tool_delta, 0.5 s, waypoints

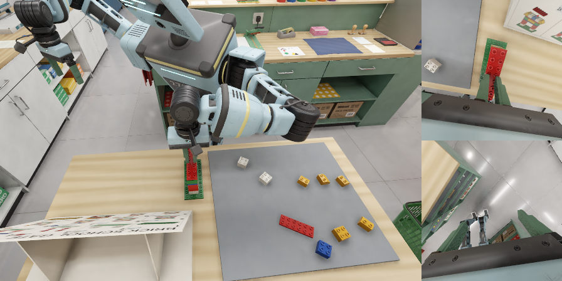R -534 404 703, 0 100 0, -87 0 49, 110. L -60 509 395, 0 100 0, -100 0 -9, 13. Base. Camera 625, 0 73 68, 100 0 0

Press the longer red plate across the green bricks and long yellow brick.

R501500500 L500500524500500500500 B500500500
